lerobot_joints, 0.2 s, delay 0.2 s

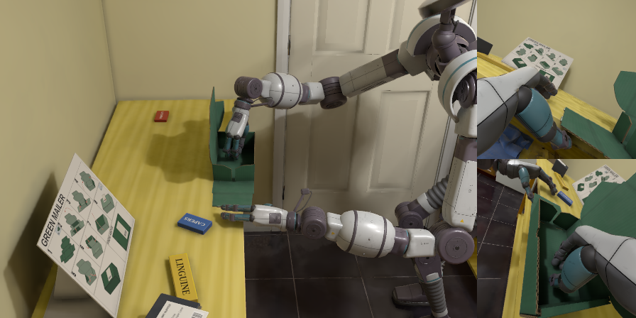R joints 78 26 -39 86 61 -76 -27, 833 -71 824, 6 -4 -100, 47 88 -1, 19, tips 21 38 153, 30 77 154, 6 78 154. L joints 35 21 -4 99 18 -10 63, 829 268 805, 74 -60 -29, -67 -62 -42, 100, tips 21 3 153, 30 -118 155, 6 -119 155. Torso joints 391. Base. Camera 835 1729 1902, 0 -85 -52, -100 1 -1
{"right_j1.pos": 78.3, "right_j2.pos": 25.7, "right_j3.pos": -39.3, "right_j4.pos": 86.4, "right_j5.pos": 60.9, "right_j6.pos": -75.9, "right_j7.pos": -27.3, "right_grip.pos": 16, "right_thumb_x.pos": 20.9, "right_thumb_y.pos": 38.2, "right_thumb_z.pos": 153.1, "right_index_x.pos": 30.3, "right_index_y.pos": 76.8, "right_index_z.pos": 154.0, "right_middle_x.pos": 5.8, "right_middle_y.pos": 78.3, "right_middle_z.pos": 154.4, "left_j1.pos": 35.2, "left_j2.pos": 21.1, "left_j3.pos": -4.1, "left_j4.pos": 98.9, "left_j5.pos": 17.8, "left_j6.pos": -10.3, "left_j7.pos": 63.1, "left_grip.pos": 84, "left_thumb_x.pos": 21.0, "left_thumb_y.pos": 2.6, "left_thumb_z.pos": 153.5, "left_index_x.pos": 30.3, "left_index_y.pos": -117.9, "left_index_z.pos": 154.8, "left_middle_x.pos": 5.6, "left_middle_y.pos": -118.5, "left_middle_z.pos": 154.8, "t1.pos": 390.9, "forward.pos": 0.0, "left.pos": 0.0, "turn_left.pos": 0.0}

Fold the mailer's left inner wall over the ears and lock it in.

{"right_j1.pos": 77.9, "right_j2.pos": 25.5, "right_j3.pos": -39.6, "right_j4.pos": 85.5, "right_j5.pos": 60.5, "right_j6.pos": -75.3, "right_j7.pos": -27.9, "right_grip.pos": 17, "right_thumb_x.pos": 20.9, "right_thumb_y.pos": 38.0, "right_thumb_z.pos": 153.1, "right_index_x.pos": 29.3, "right_index_y.pos": 78.5, "right_index_z.pos": 154.9, "right_middle_x.pos": 5.8, "right_middle_y.pos": 78.3, "right_middle_z.pos": 154.4, "left_j1.pos": 36.7, "left_j2.pos": 21.4, "left_j3.pos": -3.6, "left_j4.pos": 100.8, "left_j5.pos": 18.3, "left_j6.pos": -14.1, "left_j7.pos": 63.3, "left_grip.pos": 84, "left_thumb_x.pos": 21.1, "left_thumb_y.pos": 1.8, "left_thumb_z.pos": 153.5, "left_index_x.pos": 30.3, "left_index_y.pos": -118.0, "left_index_z.pos": 154.8, "left_middle_x.pos": 5.6, "left_middle_y.pos": -118.6, "left_middle_z.pos": 154.8, "t1.pos": 390.5, "forward.pos": -0.1, "left.pos": 0.0, "turn_left.pos": 0.0}
